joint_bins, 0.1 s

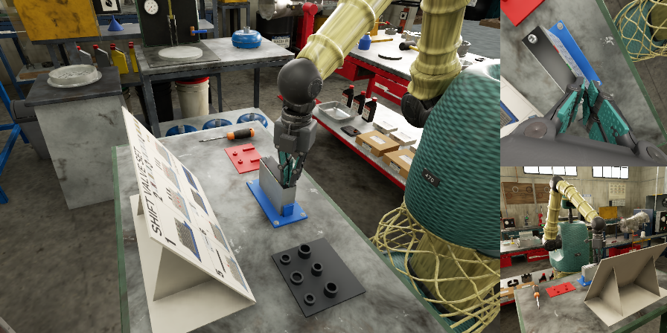R joints 161 -7 20 109 0 -53 154, 633 -8 120, -2 -2 -100, -72 69 0, 9. Torso joints 481. Camera 876 511 554, -21 -78 -59, -97 26 1

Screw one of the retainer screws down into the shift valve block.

129 125 126 128 133 128 136 0 128
